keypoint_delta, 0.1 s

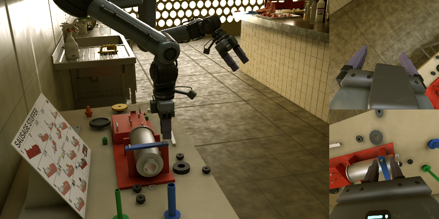R -13 477 1000, 0 100 0, 14 0 -99, 34. L 307 355 1397, 57 77 -30, -57 10 -81, 94. Base. Camera 643, -1 37 93, 100 4 0

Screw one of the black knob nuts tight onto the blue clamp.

R552501505501500504496500493 L500500500 B500500500
